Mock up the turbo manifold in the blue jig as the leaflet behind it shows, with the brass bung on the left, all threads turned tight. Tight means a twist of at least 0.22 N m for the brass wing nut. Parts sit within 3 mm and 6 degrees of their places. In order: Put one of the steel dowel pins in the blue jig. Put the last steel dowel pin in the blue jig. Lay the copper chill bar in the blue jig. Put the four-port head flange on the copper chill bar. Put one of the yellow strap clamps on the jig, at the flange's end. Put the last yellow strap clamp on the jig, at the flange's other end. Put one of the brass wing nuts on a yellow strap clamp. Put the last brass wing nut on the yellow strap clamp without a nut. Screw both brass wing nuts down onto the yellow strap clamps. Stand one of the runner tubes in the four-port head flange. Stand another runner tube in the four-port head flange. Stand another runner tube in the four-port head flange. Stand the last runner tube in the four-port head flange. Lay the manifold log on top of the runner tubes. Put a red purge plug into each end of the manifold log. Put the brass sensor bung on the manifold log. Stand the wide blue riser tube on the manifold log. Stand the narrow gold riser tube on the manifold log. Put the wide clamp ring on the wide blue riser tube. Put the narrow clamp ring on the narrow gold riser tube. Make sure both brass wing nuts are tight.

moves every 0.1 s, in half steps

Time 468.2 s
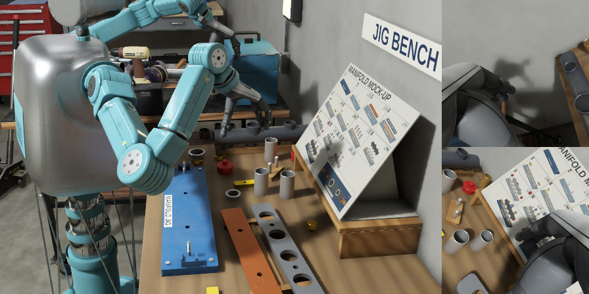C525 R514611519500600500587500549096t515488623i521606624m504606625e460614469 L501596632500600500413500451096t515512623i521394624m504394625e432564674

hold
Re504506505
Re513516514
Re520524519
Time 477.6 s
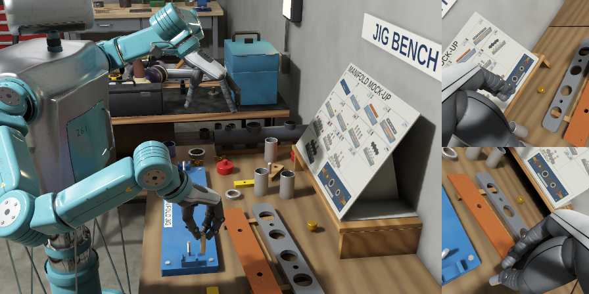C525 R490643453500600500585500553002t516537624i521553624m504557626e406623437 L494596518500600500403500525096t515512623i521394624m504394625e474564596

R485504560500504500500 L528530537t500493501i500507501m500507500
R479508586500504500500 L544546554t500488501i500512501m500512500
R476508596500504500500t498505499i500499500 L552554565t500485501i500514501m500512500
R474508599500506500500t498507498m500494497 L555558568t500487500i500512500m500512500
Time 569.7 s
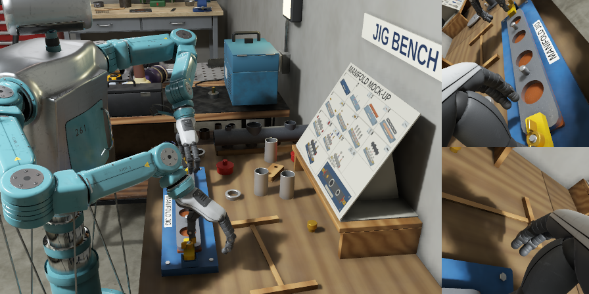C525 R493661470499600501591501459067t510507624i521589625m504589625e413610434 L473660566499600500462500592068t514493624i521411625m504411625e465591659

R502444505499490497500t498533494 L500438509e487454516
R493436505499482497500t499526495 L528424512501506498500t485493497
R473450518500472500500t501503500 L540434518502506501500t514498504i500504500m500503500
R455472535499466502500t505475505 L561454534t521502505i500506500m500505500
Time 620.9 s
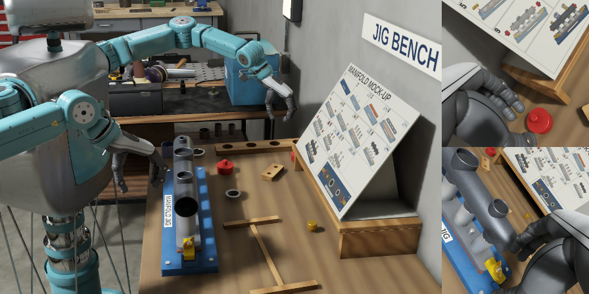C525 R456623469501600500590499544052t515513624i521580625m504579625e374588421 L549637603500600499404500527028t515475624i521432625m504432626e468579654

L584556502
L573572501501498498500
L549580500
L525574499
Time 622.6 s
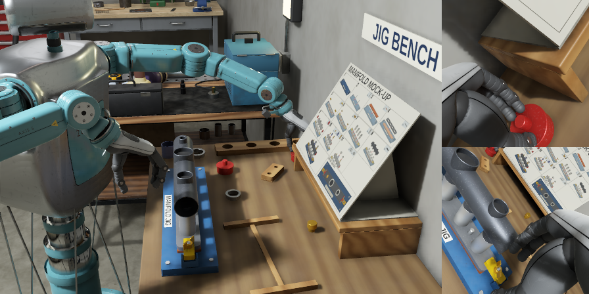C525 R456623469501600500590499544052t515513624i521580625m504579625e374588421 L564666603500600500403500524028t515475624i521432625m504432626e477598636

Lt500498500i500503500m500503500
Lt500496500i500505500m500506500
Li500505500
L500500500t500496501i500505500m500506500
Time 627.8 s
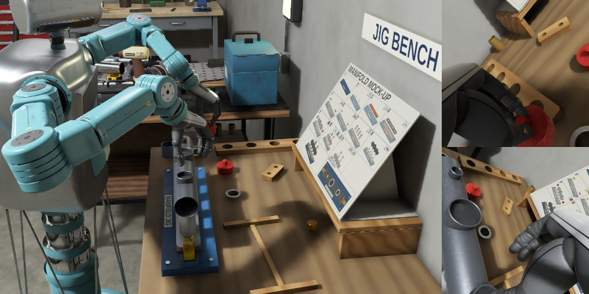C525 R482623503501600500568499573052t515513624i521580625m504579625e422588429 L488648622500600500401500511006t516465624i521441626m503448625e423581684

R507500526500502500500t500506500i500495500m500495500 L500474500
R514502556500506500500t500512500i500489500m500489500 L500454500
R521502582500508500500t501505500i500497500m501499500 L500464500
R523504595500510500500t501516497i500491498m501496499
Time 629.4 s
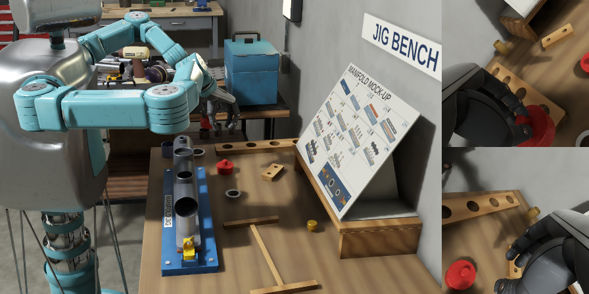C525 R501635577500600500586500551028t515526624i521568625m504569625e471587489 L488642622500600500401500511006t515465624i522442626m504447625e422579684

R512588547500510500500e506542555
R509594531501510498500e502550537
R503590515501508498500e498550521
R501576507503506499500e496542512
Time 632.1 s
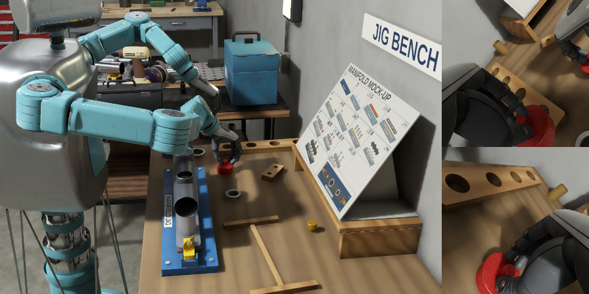C525 R503666583500600500590500544020t515530624i521564625m504565625e470605500 L488642622500600500401500511005t516465624i522442626m504447625e422579684

Rt500504500i500495500m500495500
Rt500499500i500495500m500495500
Ri500495500m500495500
Ri500499500m500495500
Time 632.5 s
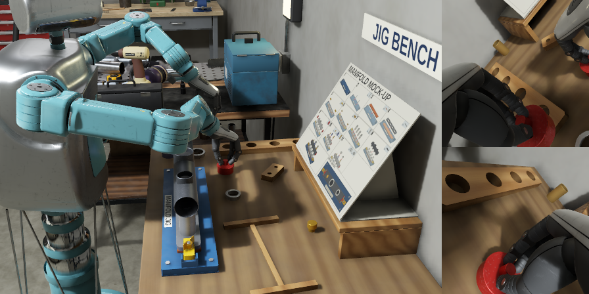C525 R503666583500600500590500544014t515530625i521559626m504559625e470605500 L488642622500600500401500511005t516465624i522442626m504447625e422579684

Ri500501500m500495500
Rm500495500
Rm500495500 Lt504481493i498518492
Rt500505499i500496499m500499499
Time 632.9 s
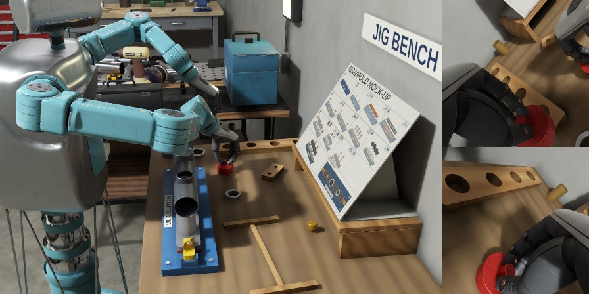C525 R503666583500600500590500544012t515529624i521560626m504553626e470605500 L488642622500600500401500511005t516465624i522442626m504447625e422579684

Rt501511497i500492497m500499498
hold
Rt501511497i500493498m500498499
Rt501512497i499491497m500497499
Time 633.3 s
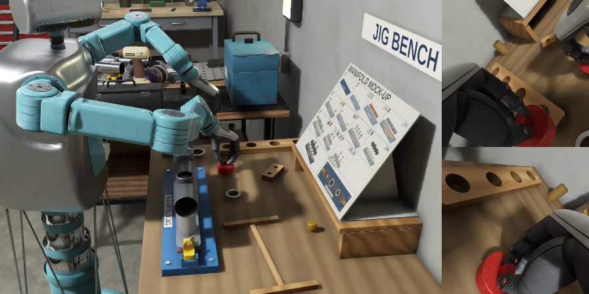C525 R503666583500600500590500544008t515532624i521558625m504553624e470605500 L488642622500600500401500511005t516465624i523443625m504448625e422579684

Rt501513496
Rt501513496i499489496m500497499
hold
hold
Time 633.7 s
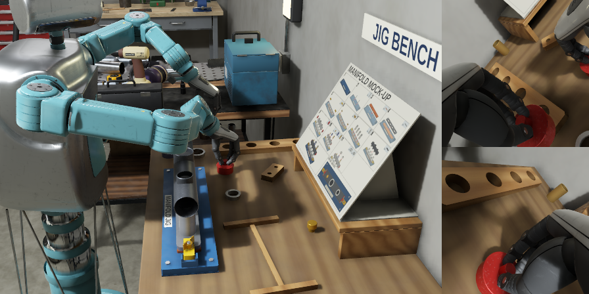C525 R503666583500600500590500544007t515533624i521557625m504552624e470605500 L488642622500600500401500511005t516465624i523443625m504448625e422579684

R500466500502504505500 L496492491489492508500
R501432498505510512500 L493488483478482516500
R503412495509516518500t502515496i499489496e507454490 L490486479473478518500
R505410491510520521500e506454492 L487490478473478518500
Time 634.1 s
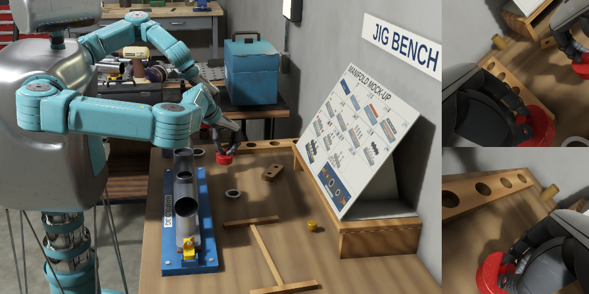C525 R503655583492600504592506538007t515533624i521557625m504552624e471600499 L486641619492599487400492502005t516465624i523443625m504448625e423579684

R504406488511522523500t502516494i499487495m501497498e504456488 L488492476473478518500
R500408482510524525500t502518494i499485494m501496498e502460487 L488494476475480519500
R500410473510524525500t503519493e500462482 L488496476474480520500t505481493m501503499
R498414468511522523500m500495498e499466475 L488498476472480519500
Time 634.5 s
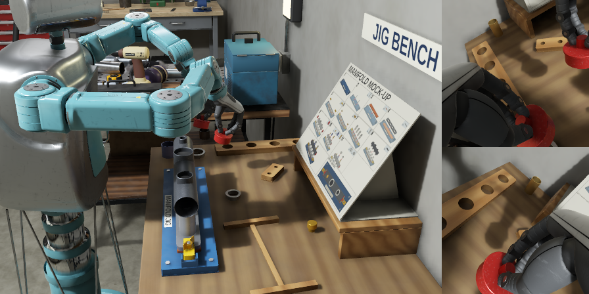C525 R503636579477596514595520523006t515534624i522557625m505552624e472591496 L483639613482593467403478489005t516465624i523443625m504448625e423579684

R496420460511522523500i498485494e497468467 L488498476473478518500
R494424450511522523500 L487502478473478518500
R494430441511522523500 L486502475473478518500
R492438431510522525500 L486502475475480519500
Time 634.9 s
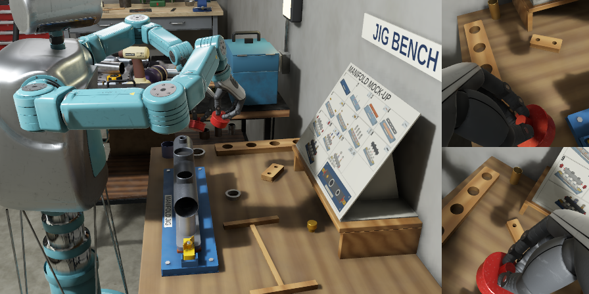C525 R501619570464590526593534510006t515534624i521558625m504551624e471585487 L481639607478581446410462480005t517465624i523442625m505448625e422582685

R491446421510522525500 L486502475475480519500
R489452411511524526500 L485502477472478519500
R487462406511524526500 L483502476472478519500
R487470402511524528500e467500420 L483502476473480518500
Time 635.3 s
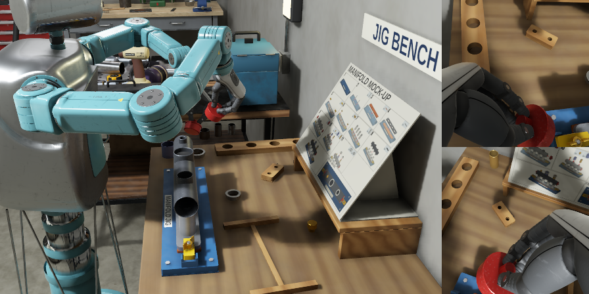C525 R498609552454579540586551498006t515534624i521558626m504551624e466584473 L477639601477566428420446476005t517465624i523442625m505448625e421584685

R486480399511524528500 L484504474473480518500
R486488396511526528500 L484504474475478519500e497508501
R484496395511526528500 L484504474475478519500e497506501
R484500395513524527500 L484502474473480518500
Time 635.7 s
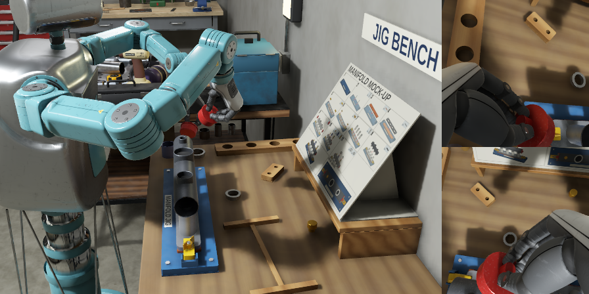C525 R495605531449565556573567487006t515534624i521558626m504551624e457586456 L474639595482548414432431476005t517465624i523442625m505448625e420587686

R484502395511524526500 L483506476472480519500
R484502395511524528500i499484493m500497498 L484506474473478518500
R484502395511524528500 L484508474475478519500
R484504395511524526500 L482510473475480519500
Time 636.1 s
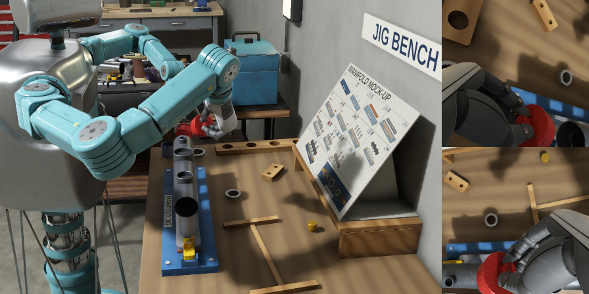C525 R492605509449550570555581482006t515534624i521558625m504551624e445590443 L471640589491528404445418481005t517465624i523442625m505448625e419591687

R483504397511524526500 L485510472473480518500
R483504397511524528500 L488510471473478518500
R483510397511524528500 L493508470472478519500
R484518400511524526500 L497506467475480519500
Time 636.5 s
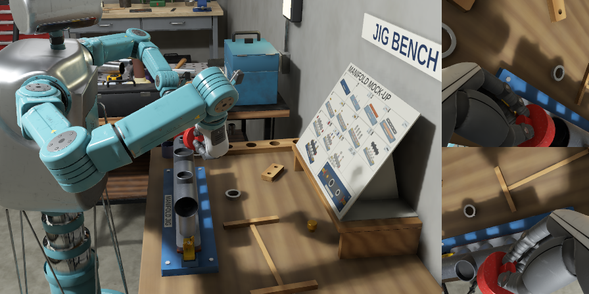C525 R488606488455534583535592481005t515534624i522558625m504551624e434591435 L469641582504508400460409491005t517465624i523442625m505448625e419596687

R483536406511524526500 L501502462482486513500
R483554415511524526500 L504500462490492506500
R485572427511524526500 L504498475
R488584440511526526500i498483493m501498499 L500500491
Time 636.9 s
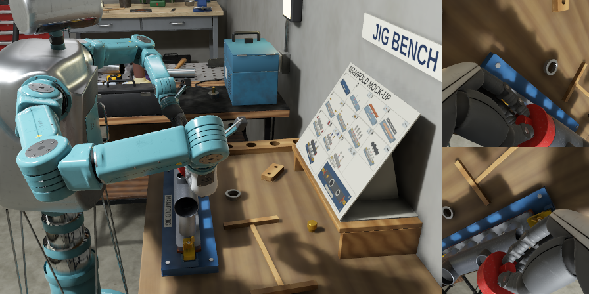C525 R485616470466518592513598486005t515534624i522558625m504551624e426593431 L470641575511500401466406496005t517465624i523442625m505448625e423600684

R488590449511526528500
R488592453511524528500
R489592465511524526500
R488584485511522523500i500484494m500498500e497514501
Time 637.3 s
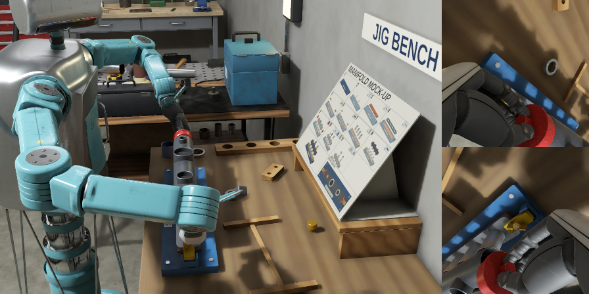C525 R483635460482504598492599494006t516534624i520558625m504551624e423598430 L470641575511500401466406496005t517465624i523442625m505448625e423601684

R488554514507516517500
R491520536503508508500i500482493
R494504530
R498498513
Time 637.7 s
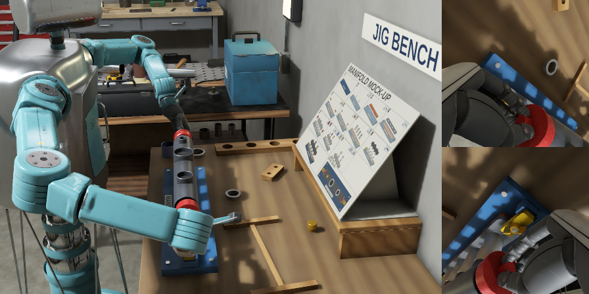C525 R482642465489500599483599498005t515534624i523558626m504552625e421598429 L470641575511500401466406496005t517465624i523442625m505448625e423601684

Lt505481493m500502499
R500498500500500500500
hold
R499498502497502501500 L498502499
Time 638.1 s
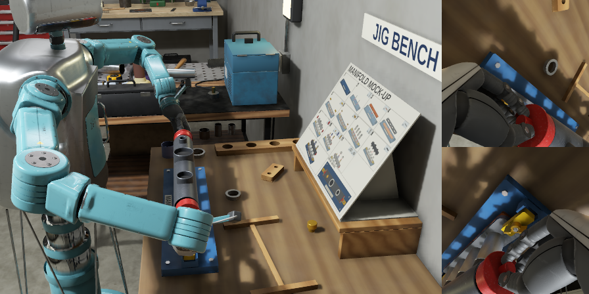C525 R482642465489500599483599498005t515535624i523557626m504551625e421598429 L470641575511500401466406496005t518466624i523442625m504448625e423601684

R496498503489504499500 L497506496
R495496502488504496500 L497506496502498501500
hold
R499500502t504518494i497482492 L499500497500500500500
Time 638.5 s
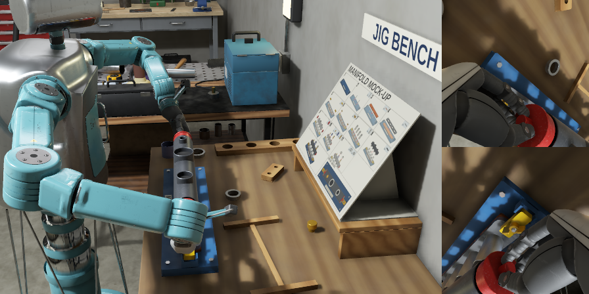C525 R481642465491506599484598493005t515535624i523557626m504551625e418596428 L469642575512501401466406495005t518466624i523442625m504448625e424602683

R500502504499500502500 L501500494e501510498
R499500506 L501500494e500518496
R498498508 L501500494e500516496
R499498506 L501500494e502512496
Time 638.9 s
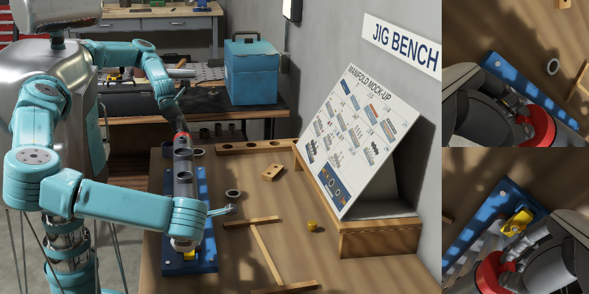C525 R481642467491507599484598492004t514535624i524557626m504551625e418596428 L470642574512501401466406495005t518466624i523442625m504448625e424604683

R499500506t505517494i495481492 L500498491e502512496
R500500509 L501498489e503516495
R499500511t506517493i497482492 L501498489t503481493m500501500e504516493
R499500511i502483493 L501500489e504516493
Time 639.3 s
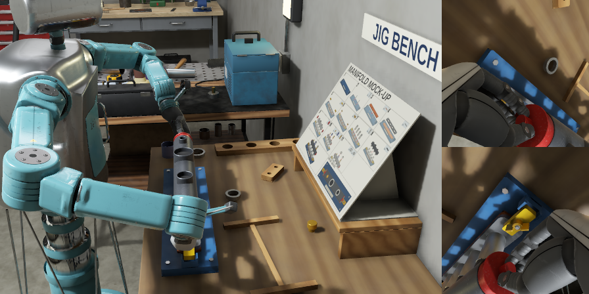C525 R481642468491507599484598492005t515534624i517559626m504550624e418596428 L470642572512501401466406495005t518465624i523443625m504448625e424607682

Le503514495
hold
Rt502517494i499480491m500501500
hold
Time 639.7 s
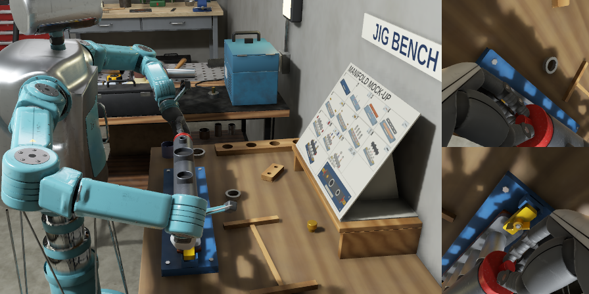C525 R481642469491507599483598492005t517535623i520559626m504550624e418596428 L470642572512501401466406495005t517465624i523443625m504448625e424609682

Ri500481492
hold
L499498493
R498500508502504501500 L498498490500498500500e501514494
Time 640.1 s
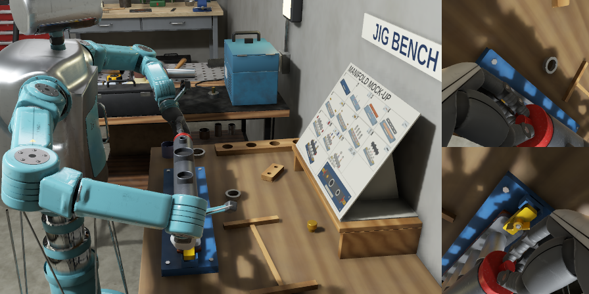C525 R481642469491507599483598492005t517535623i521559626m504550624e418596428 L470642572512501401466406495005t517465624i523443625m504448625e424609682

R496498512500508500500m500497498 L497496487500496500500e499522493
R495498513 L498496486e502522492
R498498513 L498498486e505518489
R500500513 L501498485e505518489
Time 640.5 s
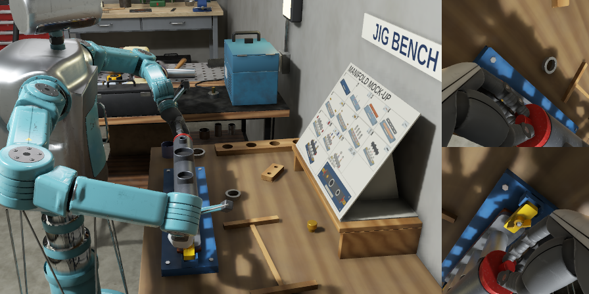C525 R480642470495507600483598492004t517535623i522559626m504548622e416595427 L470642570514501401466406494005t517465624i523443625m504448625e424612680

R502500514 L499498484e505518489
R499500515 L499498484e505518489
R499498515 L501498485e505518489
R499498515 L501498485e505518489
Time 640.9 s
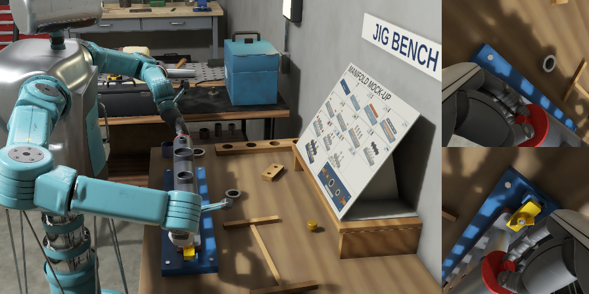C525 R480642472495507600483598492004t516535623i522559626m504548622e415595427 L470642568514502401466406494005t517465624i523443625m504448625e424616679

R499498515t502516494i498480491 L500498487e504518488
R499498515 L499498488
R499500515
Rt502515495i499480492
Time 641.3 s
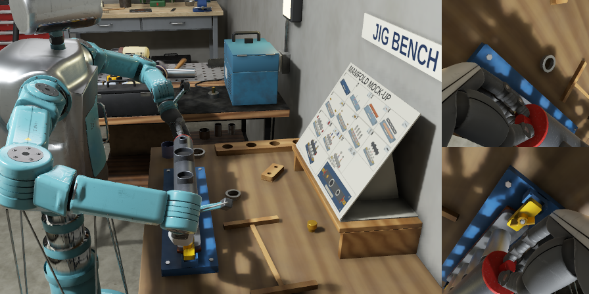C525 R480642472496507600483598492003t516535623i521559626m504548622e415594427 L470642568514502401466406494004t517465624i523443625m504448625e424618678

Lt502482494m500502499
hold
R501500512
R500498504
R501500503t501508498i499490497
R501500503t500499500i500499500
Ri500501500m500501500
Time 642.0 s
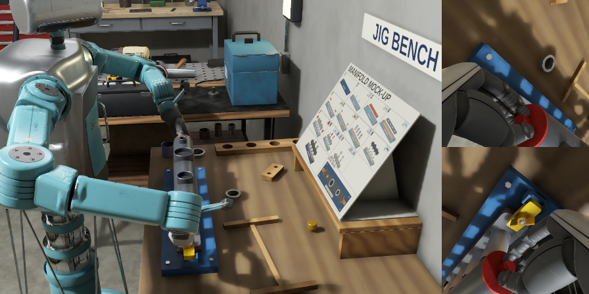C525 R480642472495507600483598492005t516534623i521561626m504548622e416595427 L470642568514501401466406494004t517465624i523443625m504448625e424618678

Rt500498500i500501500m500502500 L499498488
Rt500498500i500502499m500503500
Rt500497500i500503499m500504500
Rt500489501i500508499m500516502
Rt499486502m500520503
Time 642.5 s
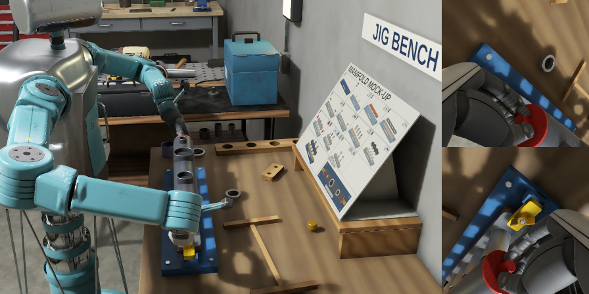C525 R480642472495507600483598492012t516533622i522565625m504555622e416595427 L470642568514501401466406494004t517465624i523443625m504448625e424618678

Rt499484502i500504500m500515502
Rt498485502m500506501
R501498489t498487501
R505498464
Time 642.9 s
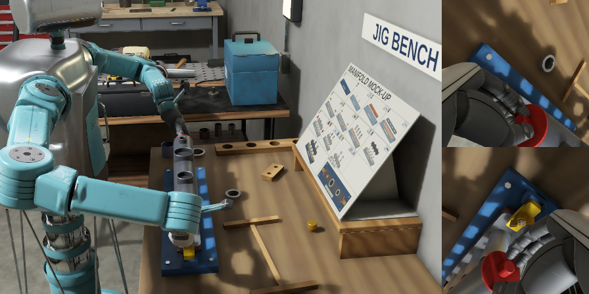C525 R480642471495506600483598493035t515519624i522569625m504569625e416595427 L470642568514501401466406494005t517465624i523443625m504448625e424618678

R506490449t500500501
R505474455t501508500
R502450479t501509500
R500426500
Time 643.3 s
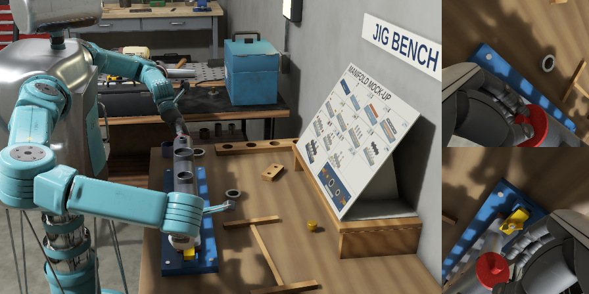C525 R481636463495507600483598492032t515522625i522569625m504569625e416594428 L470642568514501401466406494005t517465624i523443625m504448625e424618678

R498416513
R497416514t500502500
R498428513
R500444509
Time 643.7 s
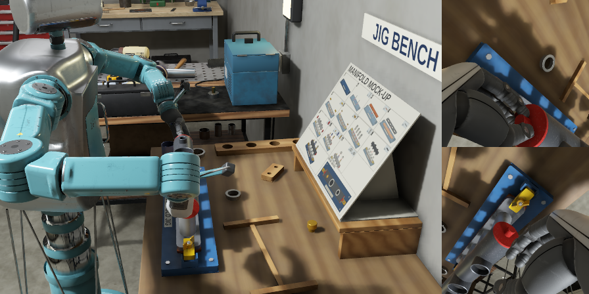C525 R481619466495507600483598492029t516525625i522569625m504569625e414591427 L470642568514501401466406494005t517465624i523443625m504448625e424618678

R499466506
R499486502
hold
hold
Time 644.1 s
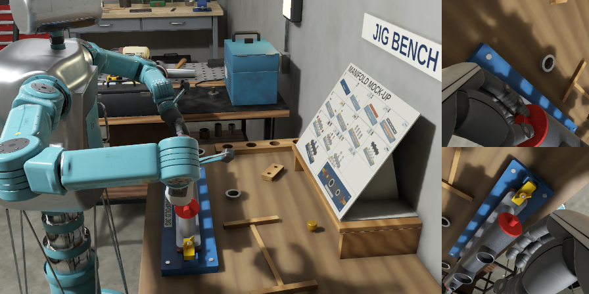C525 R481614467495507600483598492029t516525625i522569625m504569625e414591427 L470642568514501401466406494005t517465624i523443625m504448625e424618678

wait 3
R502502496
R503502495
R500502496
hold
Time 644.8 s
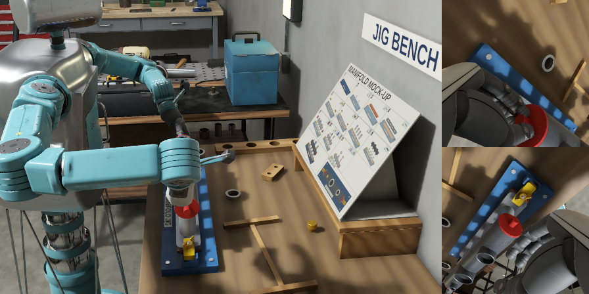C525 R481614467495507600483598492029t516525625i522569625m504569625e415591427 L470642568514501401466406494005t517465624i523443625m504448625e424618678

hold
Lt502481493m501503499
R501502498
R504506500496500498500
R509512505490496497500
R516518508482494495500
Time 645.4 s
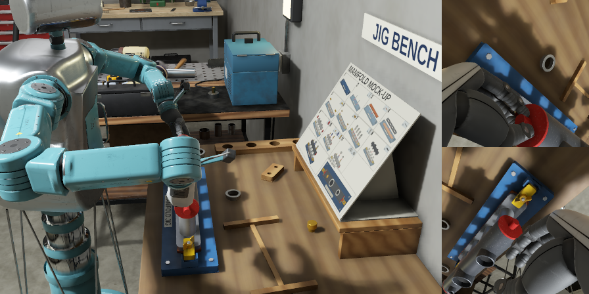C525 R481616468494510599484598489029t516525625i522569625m504569625e415591427 L470642568514501401466406494005t517465624i523443625m505448625e424618678

R523524512475492492500e524498506
R529526513466490487500e530492506
R537522515459486484500e535488511
R546516510453486478500e538484513
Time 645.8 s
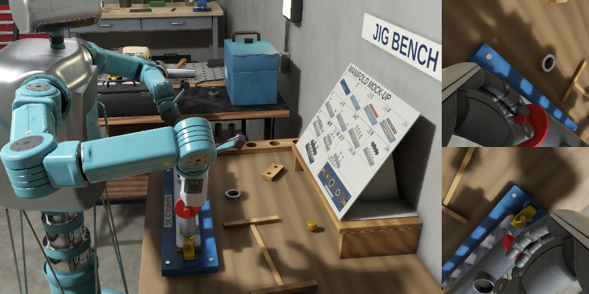C525 R487621470488534593494594466029t516525625i522569625m504569625e422590429 L470642568514501401466406494005t517465624i523443625m505448625e424618678

R555504506447488473500e539478515
R563490500443488467500e538472517
R567474496440488463500e537462519 Le507500495
R570456491440490458500e532454521 Le507504495
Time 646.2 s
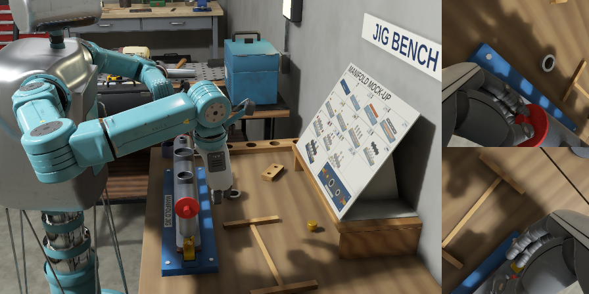C525 R500621470493570571518571432029t516525625i522569625m504569625e430584433 L470642568514501401466406494005t517465624i523443625m505448625e424617678

R570438486443492458500e525448522
R564424485446492457500e517446520
R556418486449494459500e513454518
R547418488456496462500e508460515
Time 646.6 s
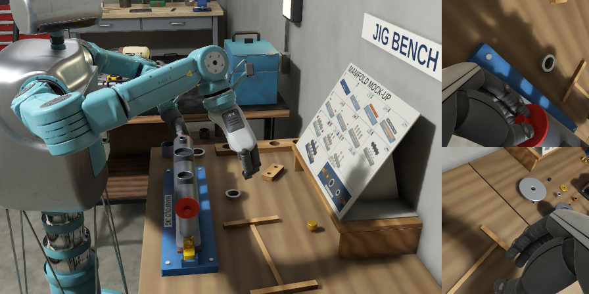C525 R515606467515591538539530413029t516525625i522569625m504569625e434573437 L470642568514501401466406494005t517465624i523443625m505448625e424618678

R534424490463496468500e503458515
R524438492471498474500e499468511
R516456495480498481500e499482506
R507478495e500488504
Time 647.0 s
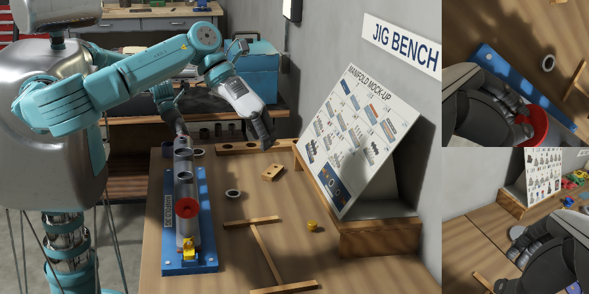C525 R521593465533593518544502410029t516525625i522569625m504569625e435567440 L470642568514501401466406494005t517465624i523443625m505448625e424618678

R502494496497500496500e501494503
hold
hold
hold
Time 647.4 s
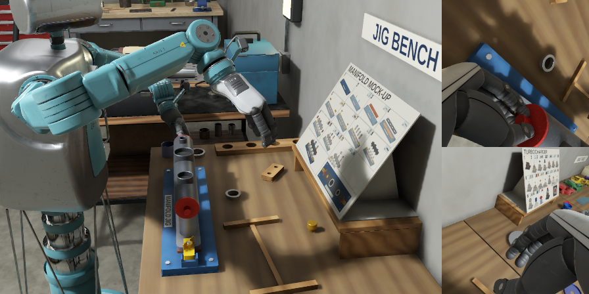C525 R522592464534593516544500410029t516525625i522569625m504569625e435566440 L470642568514501401466406494005t517465624i523443625m505448625e424618678

L497498496
L497498501t501486495i497513495m500502499
Lt500495499i499505499m500501500
L498498499t500501500i501500500m500500499
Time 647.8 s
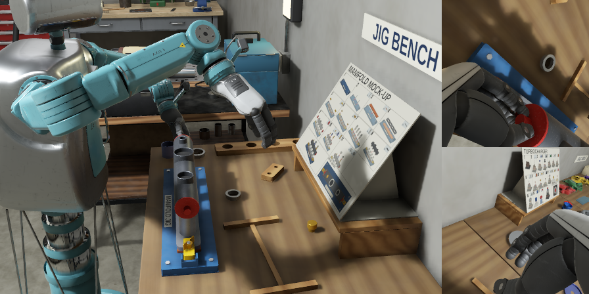C525 R522592464534593516544500410029t516525625i522569625m504569625e435566440 L470642568514501401466406494006t517465624i523441626m505447626e423617679

Lt500502500i500500499m500499500
Lt500502500i500499499m500498499
Lt500503500i500499500m500498500
Lt500506500i500496500m501492500
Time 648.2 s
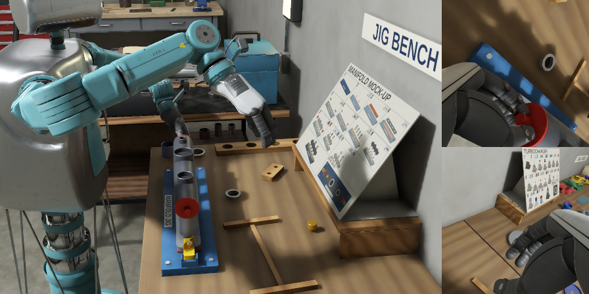C525 R521592464534593516544500410029t516525625i522569625m504569625e435566440 L470642568513501401466406494012t517468624i524438626m504445625e423617679

Lt499509500i499491500m500483500
Lt499507500i499491499m500483499
Lt498505501i497496500m499492500
L500500504i498500500m499500500
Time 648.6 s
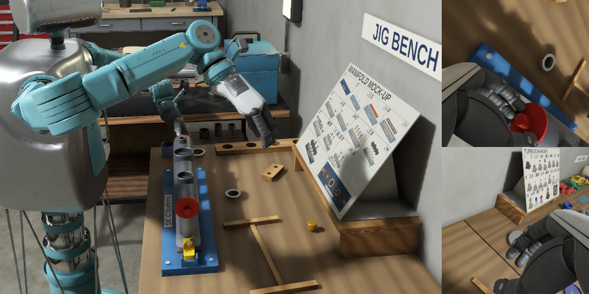C525 R522592464534593516544500410029t516525625i522569625m504569625e435566440 L470642568513501401466406494032t516476625i522430625m504429625e423617679

L499500529504502497500t499499500
L497500550507506495500m500502500
R500498500 L499498551514514489500
L503496542522520484500
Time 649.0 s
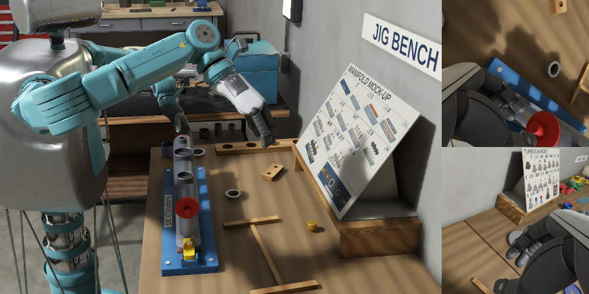C525 R521592464534593516544500410029t516525625i522569625m504569625e435566440 L469642577507508401460409490029t515475624i521431625m504431625e419612683

L508498533527522482500
L511498532527520482500
L511498530527522482500
L514498530527522482500
